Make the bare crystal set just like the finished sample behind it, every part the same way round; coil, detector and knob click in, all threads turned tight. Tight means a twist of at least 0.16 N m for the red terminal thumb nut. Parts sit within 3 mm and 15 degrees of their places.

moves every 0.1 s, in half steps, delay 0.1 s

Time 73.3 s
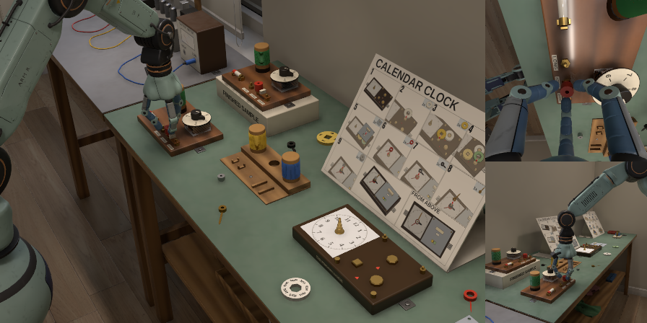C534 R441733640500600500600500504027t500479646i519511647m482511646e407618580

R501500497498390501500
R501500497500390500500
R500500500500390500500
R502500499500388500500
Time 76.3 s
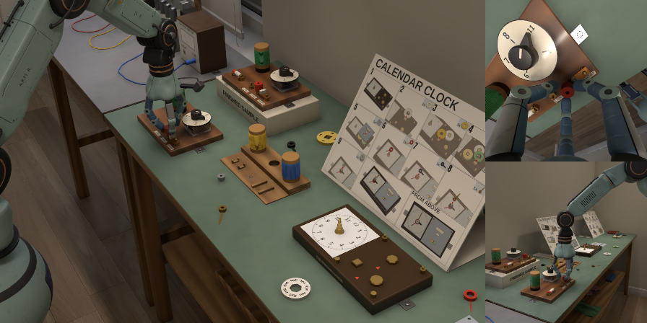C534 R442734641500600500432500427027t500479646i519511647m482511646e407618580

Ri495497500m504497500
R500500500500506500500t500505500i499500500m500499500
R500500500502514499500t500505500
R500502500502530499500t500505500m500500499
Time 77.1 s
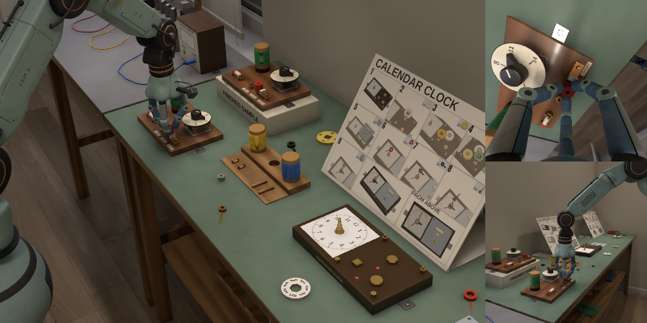C534 R442734641500600500406500467018t500486646i517508647m484509646e407618580

R499500498500616500500
R499500498500618500500t500509496i483494492m514493493
R499500498500616500500
R499500498500618500500
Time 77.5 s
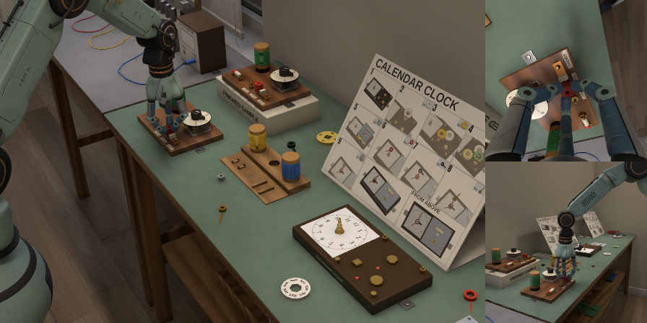C534 R442734640500600500414500552016t500486646i516507647m485508646e407618580

R497500499500618500500
R498500501500618500500
R498500501500618500500
R498500501500618500500
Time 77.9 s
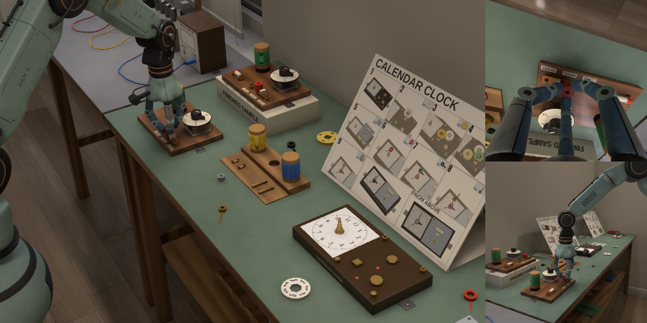C534 R442734640500600500485500599016t500486646i516507647m485508646e407618580

R498500501500616500500
R499500503500618500500
R499500503502618499500i482495492m514494493
R499500503502616499500
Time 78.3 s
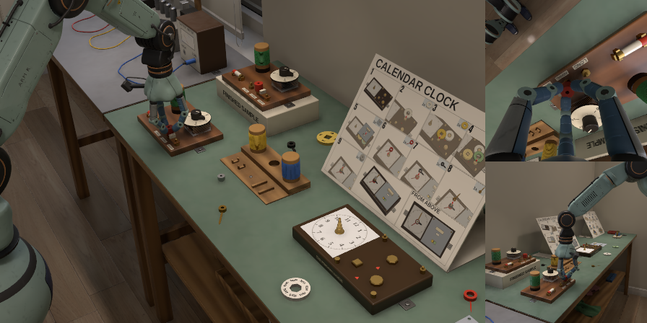C534 R441734640500600500567501574016t500486646i516507647m485508646e407618580

R499500503500618500500
R500500504500618500500
R502500504500618500500
R502500504500618500500
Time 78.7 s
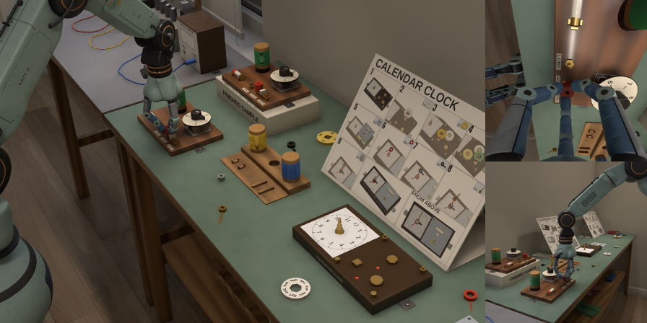C534 R441734640500600500600500497016t500486646i516508647m485508646e407618580

R502500504500618500500
R503500501502616499500
R503500501501616497500m515495493
R503500501500616500500
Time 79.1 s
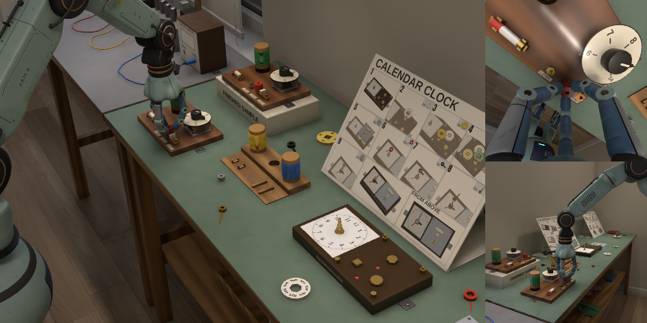C534 R441734641500600500561500421016t500486646i516508647m484508646e407618580

R503500501500618500500
R504500500500610500500
R502500499500570500500
R502500499500526500500
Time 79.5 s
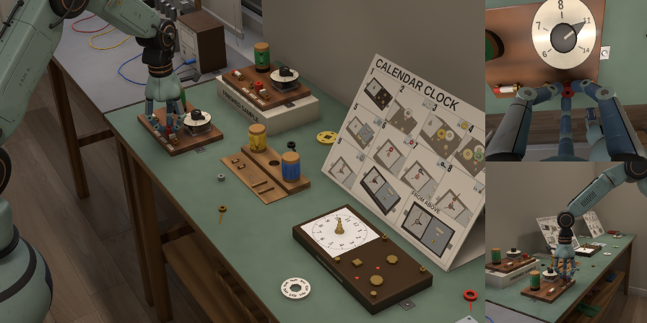C534 R442734641500600500481500402016t500487646i516508647m485509646e407618580

Rt500506497i485496493m513496494
Rt500505498i486496494m512496495
Rt500504498i489497495m510497496
R500498500500498500500t500502499i496499499m503499499
R500498500500488500500t500499500i501500500m499500500
